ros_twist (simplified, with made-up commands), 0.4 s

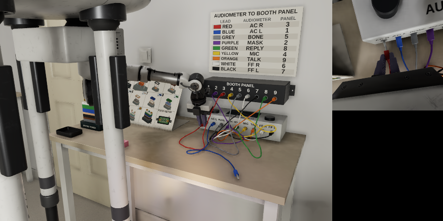R 774 -102 48, 37 0 -93, 0 -100 0, 12. Base. Camera -361 -603 438, 82 51 -26, 52 -85 -1

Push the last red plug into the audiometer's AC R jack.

twist: {linear: {x: 0.023, y: 0.000, z: -0.001}, angular: {x: 0.00, y: 0.00, z: 0.00}}
gripper: {position: 0.000}
cmd_vel: {linear: {x: 0.000, y: 0.000}, angular: {z: 0.000}}
